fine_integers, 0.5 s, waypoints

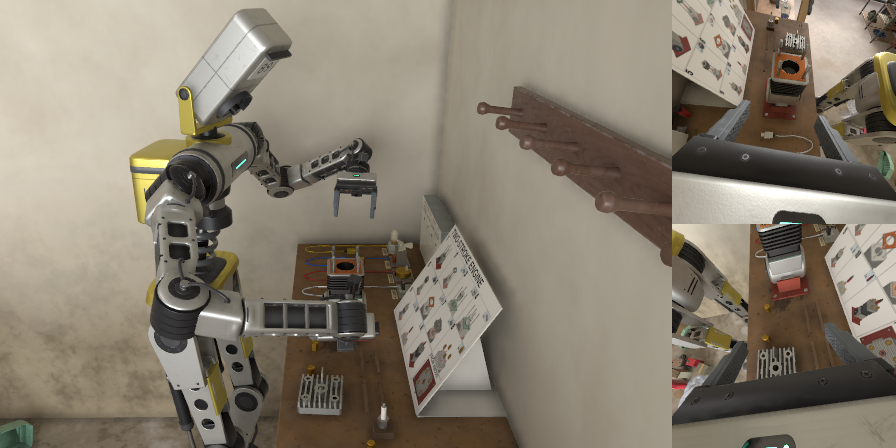R 384 -214 162, -16 75 -64, 98 22 0, 108. L 350 247 255, 3 -77 -64, -100 -4 1, 90. Base. Camera 522 -1214 830, -14 91 -38, 99 15 1
38406,-21358,16168,-14837,-18534,-6946,10791,35046,24658,25502,17424,-16649,8100,9013,0,0,0

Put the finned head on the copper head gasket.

34935,-30347,7713,-15969,-17787,-7471,10791,35269,28116,25039,16949,-17000,7899,9013,9,1,-2
